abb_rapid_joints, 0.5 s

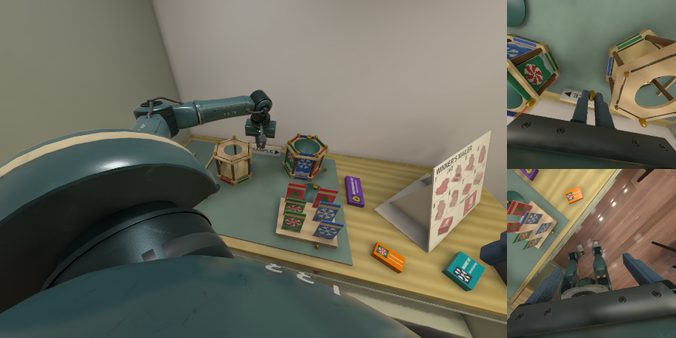R joints 120 41 -88 119 -60 97 -99, 330 -125 398, 0 0 -100, 0 -100 0, 110. L joints 62 69 -65 88 -112 79 56, 502 478 169, 21 15 -97, -61 79 -1, 13. Torso joints 481. Base. Head 48 44. Camera 84 61 593, 48 54 -69, 74 -67 0
T_ROB_R: MoveAbsJ [119.5,40.6,-88.1,119.3,-59.9,97.0,-99.1], vmax, fine, tool0;
T_ROB_R: g_MoveTo 110.0;
T_ROB_L: MoveAbsJ [61.9,69.2,-65.2,87.7,-111.7,79.1,55.8], vmax, fine, tool0;
T_ROB_L: g_MoveTo 12.9;
Set_torso [481.3];
Set_base [0.0,0.0,0.0];
Set_head [48.0,43.9];

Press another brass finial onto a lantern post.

T_ROB_R: MoveAbsJ [119.5,40.7,-88.1,119.3,-59.9,97.0,-99.1], vmax, fine, tool0;
T_ROB_L: MoveAbsJ [62.2,72.2,-63.3,81.0,-110.4,80.7,58.0], vmax, fine, tool0;
T_ROB_L: g_MoveTo 0.0;
Set_base [0.1,0.0,0.0];
